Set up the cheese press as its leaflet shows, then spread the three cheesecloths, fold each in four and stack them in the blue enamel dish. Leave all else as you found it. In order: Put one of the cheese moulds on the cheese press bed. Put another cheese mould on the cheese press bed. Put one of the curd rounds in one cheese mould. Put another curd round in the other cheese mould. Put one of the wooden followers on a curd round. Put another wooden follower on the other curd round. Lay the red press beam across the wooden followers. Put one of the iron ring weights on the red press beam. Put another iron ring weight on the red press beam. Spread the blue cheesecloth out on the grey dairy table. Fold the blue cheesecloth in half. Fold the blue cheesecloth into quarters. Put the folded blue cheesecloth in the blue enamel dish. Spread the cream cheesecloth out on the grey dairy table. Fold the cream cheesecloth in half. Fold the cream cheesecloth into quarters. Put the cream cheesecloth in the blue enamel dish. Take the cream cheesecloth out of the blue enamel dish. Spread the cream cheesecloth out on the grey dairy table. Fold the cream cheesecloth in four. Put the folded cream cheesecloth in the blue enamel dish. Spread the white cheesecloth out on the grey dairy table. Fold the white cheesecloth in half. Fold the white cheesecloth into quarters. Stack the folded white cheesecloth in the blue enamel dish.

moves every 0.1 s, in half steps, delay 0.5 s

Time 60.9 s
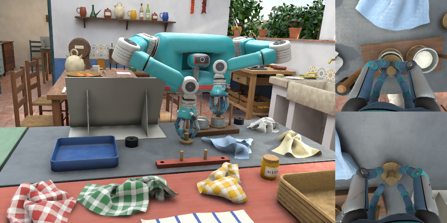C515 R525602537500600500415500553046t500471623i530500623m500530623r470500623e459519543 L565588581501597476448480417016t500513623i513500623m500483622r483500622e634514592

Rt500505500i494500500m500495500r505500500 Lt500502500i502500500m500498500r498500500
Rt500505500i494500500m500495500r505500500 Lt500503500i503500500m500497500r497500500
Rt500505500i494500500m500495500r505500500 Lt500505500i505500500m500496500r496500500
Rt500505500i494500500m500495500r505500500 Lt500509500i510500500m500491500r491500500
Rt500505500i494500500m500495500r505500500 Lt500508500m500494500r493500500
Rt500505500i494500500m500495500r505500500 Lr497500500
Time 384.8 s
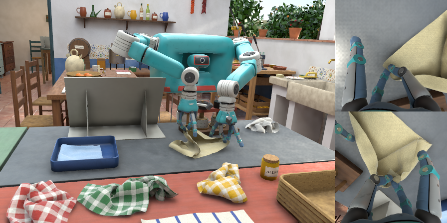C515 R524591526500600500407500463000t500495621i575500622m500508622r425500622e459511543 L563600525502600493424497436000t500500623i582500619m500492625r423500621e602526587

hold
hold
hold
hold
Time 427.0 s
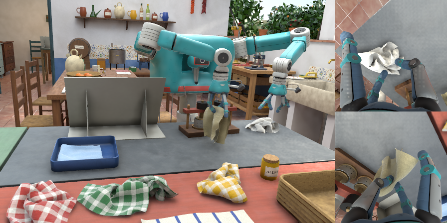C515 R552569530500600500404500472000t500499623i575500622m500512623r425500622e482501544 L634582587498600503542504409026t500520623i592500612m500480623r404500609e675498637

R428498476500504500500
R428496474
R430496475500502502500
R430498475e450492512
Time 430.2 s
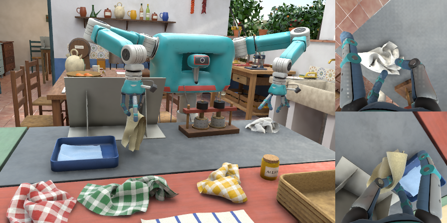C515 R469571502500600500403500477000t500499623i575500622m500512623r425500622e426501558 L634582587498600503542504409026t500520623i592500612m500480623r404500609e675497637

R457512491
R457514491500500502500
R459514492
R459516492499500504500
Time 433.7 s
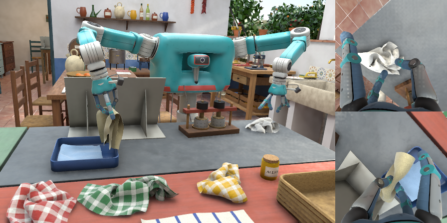C515 R454567499534594508409535478000t500499623i575500622m500512623r425500622e419505564 L634582587498600503542503409026t500520623i592500612m500480623r404500609e675497637

R540498512507500471500
R537498509506500475500
R529496507505500479500
R519496507504502484500
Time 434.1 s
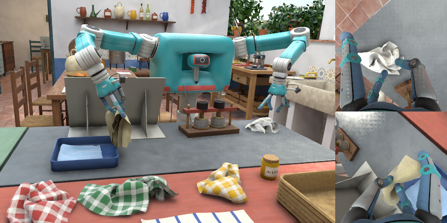C515 R463567501555582514420557481000t500499623i575500622m500512623r425500622e419509563 L634582587498600503542503409026t500520623i592500612m500480623r404500609e675497637

R509498506502502492500
R501496502
hold
hold
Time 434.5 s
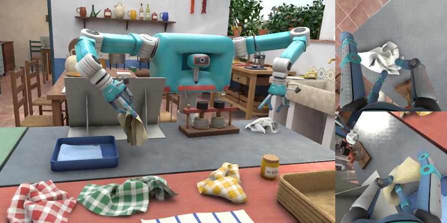C515 R472567503571568518434573484000t500499623i575500622m500512623r425500622e419513562 L634582587498600503542503409026t500520623i592500612m500480623r404500609e675497637

hold
hold
hold
hold
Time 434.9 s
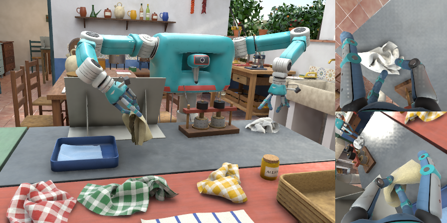C515 R474566503575564518438577486000t500499623i575500622m500512623r425500622e419514563 L634582587498600503542503409026t500520623i592500612m500480623r404500609e675497637

hold
hold
hold
hold
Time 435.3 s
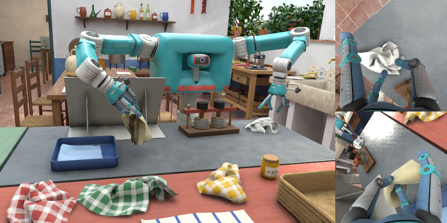C515 R474566503575564518437577486000t500499623i575500622m500512623r425500622e419514563 L634582587498600503542503409026t500520623i592500612m500480623r404500609e675497637

hold
hold
hold
hold
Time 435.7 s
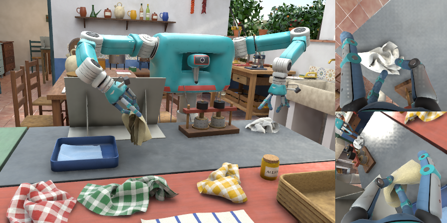C515 R474566503575564518437577486000t500499623i575500622m500512623r425500622e419514563 L634582587498600503542503409026t500520623i592500612m500480623r404500609e675497637

hold
hold
hold
hold
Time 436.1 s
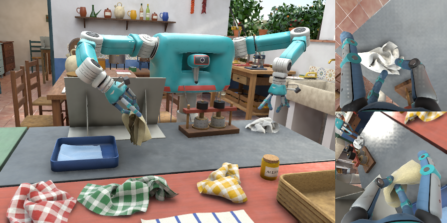C515 R474566503575564518437577486000t500499623i575500622m500512623r425500622e419514563 L634582587498600503542503409026t500520623i592500612m500480623r404500609e675497637

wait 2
R498498501499500506500
R496500501497498512500
R494502501496498517500
R494504501494500523500
R492504500494500525500
R490502500492500525500
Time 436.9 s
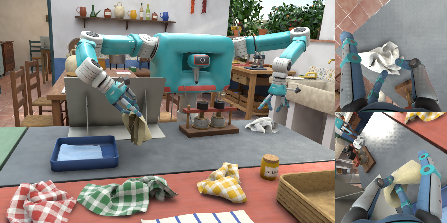C515 R474566503574565518437576486000t500499623i575500622m500512623r425500622e419514563 L634582587498600503542503409026t500520623i592500612m500480623r404500609e675497637

R490504500494500525500
R492504500494500525500
R494504499494500525500
R492502500494500525500
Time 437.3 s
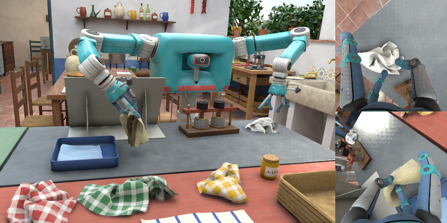C515 R473568503564575516427566483000t500499623i575500622m500512623r425500622e419510563 L634582587498600503542503409026t500520623i592500612m500480623r404500609e675497637

R492502500494500523500
R492502500495500521500
R496502501496500516500e507488496
R498500501497500512500
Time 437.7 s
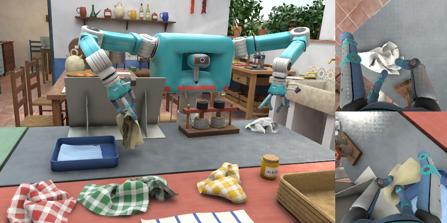C515 R470570503549587512416550480000t500499623i575500622m500512623r425500622e420507563 L634582587498600503542503409026t500520623i592500612m500480623r404500609e675497637

hold
R498498500
hold
R500498502
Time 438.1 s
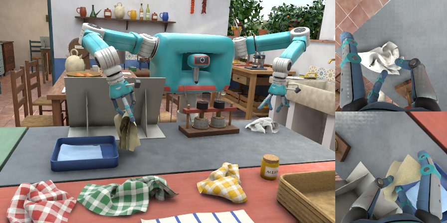C515 R468571502534594508409535479000t500499623i575500622m500512623r425500622e421504562 L634582587498600503542503409026t500520623i592500612m500480623r404500609e675497637

hold
hold
hold
hold
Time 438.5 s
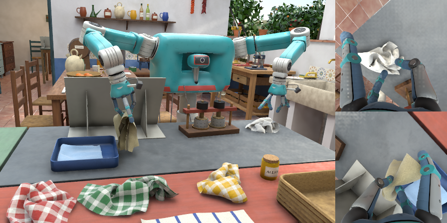C515 R468571502530595508407531478000t500499623i575500622m500512623r425500622e421504562 L634582587498600503542503409026t500520623i592500612m500480623r404500609e675497637

hold
hold
hold
hold
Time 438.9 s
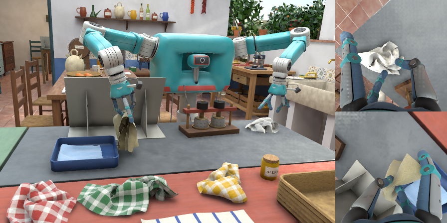C515 R468571502530595508407531478000t500499623i575500622m500512623r425500622e421504562 L634582587498600503542503409026t500520623i592500612m500480623r404500609e675497637

hold
hold
hold
hold
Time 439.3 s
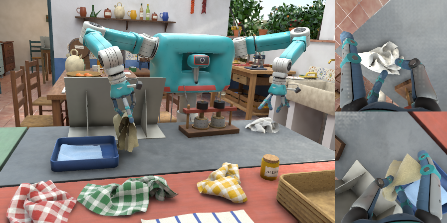C515 R468571502530595508407531478000t500499623i575500622m500512623r425500622e421504562 L634582587498600503542503409026t500520623i592500612m500480623r404500609e675497637

hold
R515496508501500496500
R530492513502500492500
R547490520503500488500
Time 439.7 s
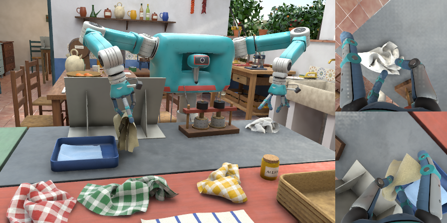C515 R468571502530595508407531478000t500499623i575500622m500512623r425500622e421504562 L634582587498600503542503409026t500520623i592500612m500480623r404500609e675497637

R556488524503500486500
R561490527504500484500
R561488527504500484500
R561488527504500484500
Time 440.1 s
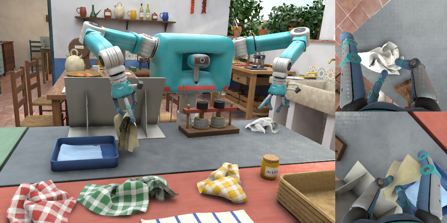C515 R471571503533594508408534479000t500499623i575500622m500512623r425500622e421504562 L634582587498600503542503409026t500520623i592500612m500480623r404500609e675497637

R561488527504500484500e505498497
R561490527503500480500
R562490525503500480500
R561494527504500484500
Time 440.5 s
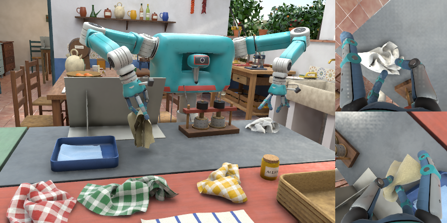C515 R484569508543590511413544480000t500499623i575500622m500512623r425500622e422505561 L634582587498600503542503409026t500520623i592500612m500480623r404500609e675497637

R561498527503500486500
R561502529503500488500
R559504529502500490500
R555506526502500490500
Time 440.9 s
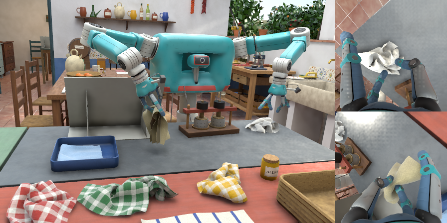C515 R498567514554583513419556481000t500499623i575500622m500512623r425500622e423506560 L634582587498600503542504409026t500520623i592500612m500480623r404500609e675498637

R550506525502500490500
R538504520502500492500
R525502514e510498494
R515500508500500498500
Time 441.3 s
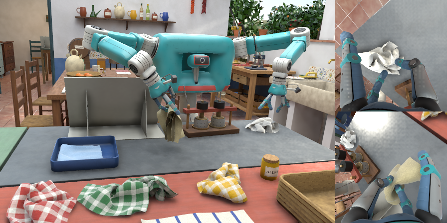C515 R511568520561578515424563482000t500499623i575500622m500512623r425500622e426508558 L634582587498600503542503409026t500520623i592500612m500480623r404500609e675498637

hold
hold
hold
hold
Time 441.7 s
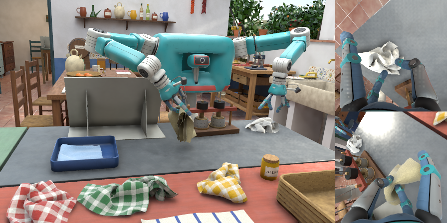C515 R520569524565575516427567483000t500499623i575500622m500512623r425500622e428510555 L634582587498600503542503409026t500520623i592500612m500480623r404500609e675498637

hold
hold
hold
hold
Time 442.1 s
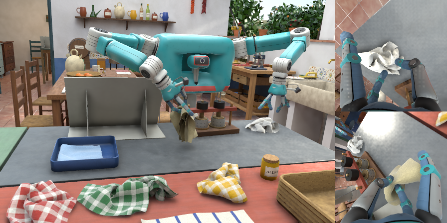C515 R521569524565574516428567483000t500499623i575500622m500512623r425500622e429510555 L634582587498600503542503409026t500520623i592500612m500480623r404500609e675498637

hold
hold
R494504501
R488514499
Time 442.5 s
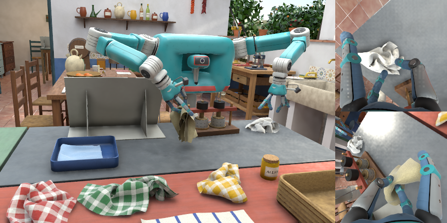C515 R521569524565574516428567483000t500499623i575500622m500512623r425500622e429510555 L634582587498600503542503409026t500520623i592500612m500480623r404500609e675498637

R480522497
R476528496
R476530496
R476528496
R475528494
R473528491
R473528491
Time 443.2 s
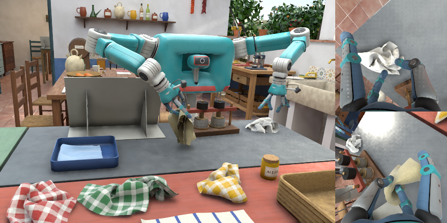C515 R518573523565574516428567483000t500499623i575500622m500512623r425500622e427512556 L634582587498600503542503409026t500520623i592500612m500480623r404500609e675498637

R473526491
R474524489
R472524487
R472524487
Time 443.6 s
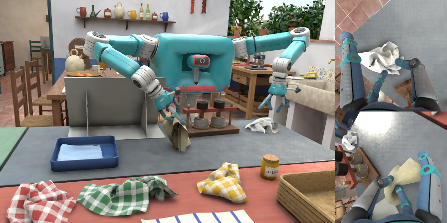C515 R512580521565574516428567483000t500499623i575500622m500512623r425500622e426516557 L634582587498600503542503409026t500520623i592500612m500480623r404500609e675498637

R472524487
R473524485
R473522483
R473522483
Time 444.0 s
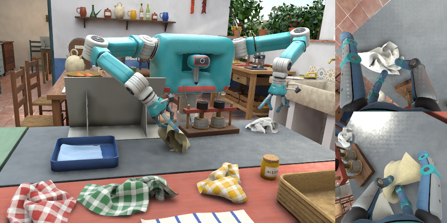C515 R507586519565574516428567483000t500499623i575500622m500512623r425500622e425519558 L634582587498600503542503409026t500520623i592500612m500480623r404500609e675498637

R474522481
R474520479
R475518477
R479516478
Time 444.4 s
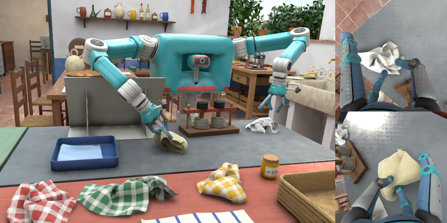C515 R501592516565574516428567483000t500499623i575500622m500512623r425500622e424523558 L634582587498600503542503409026t500520623i592500612m500480623r404500609e675498637

R480516481
R484514488
R489514493500500500500
R495510497
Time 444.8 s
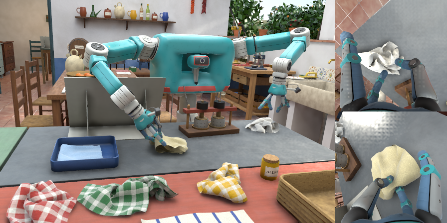C515 R495597511565574516428567483000t500499623i575500622m500512623r425500622e426527558 L634582587498600503542503409026t500520623i592500612m500480623r404500609e675498637

hold
hold
hold
R494498501501500506500
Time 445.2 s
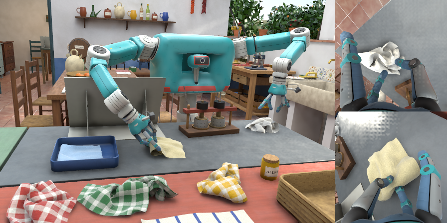C515 R491600507565574515428567483000t500499623i575500622m500512623r425500622e427529557 L634582587498600503542503409026t500520623i592500612m500480623r404500609e675498637

R488490499499500514500
R481478495495500521500e499458494
R478468497494500525500
R472466495494500523500
R467476494496500516500
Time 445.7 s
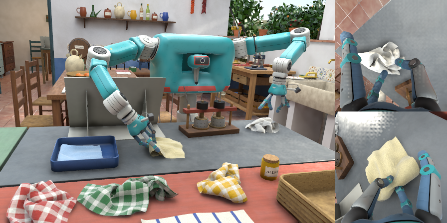C515 R491600507565575515427567483000t500499623i575500622m500512623r425500622e427529557 L634582587498600503542503409026t500520623i592500612m500480623r404500609e675498637

R461480492498500510500
R461480492499498506500
R461480492499500504500
R461482492499500504500
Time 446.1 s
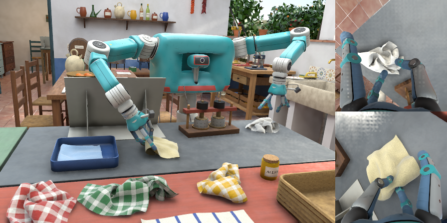C515 R487596506552584512418554481000t500499623i575500622m500512623r425500622e426520557 L634582587498600503542503409026t500520623i592500612m500480623r404500609e675497637

R461486492499500504500
R459486490499500504500
R459490492499500506500
R459492492499500506500
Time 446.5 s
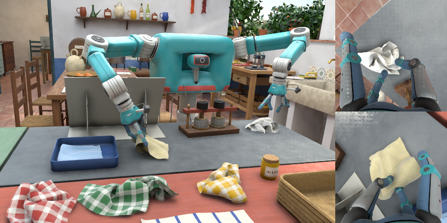C515 R478592504546588511414547480000t500499623i575500622m500512623r425500622e424517558 L634582587498600503542503409026t500520623i592500612m500480623r404500609e675498637

R458492494499500506500
R459492492499500506500
R459494492498500508500
R459496492498500508500
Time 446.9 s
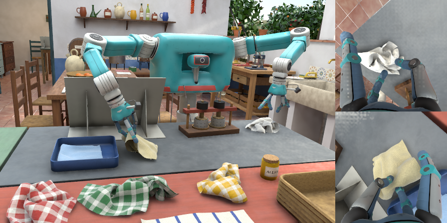C515 R470590502544589511413545480000t500499623i575500622m500512623r425500622e422516560 L634582587498600503542503409026t500520623i592500612m500480623r404500609e675497637

R459498492498500508500
R459500492498500508500
R459504492498500510500
R458504494497500512500
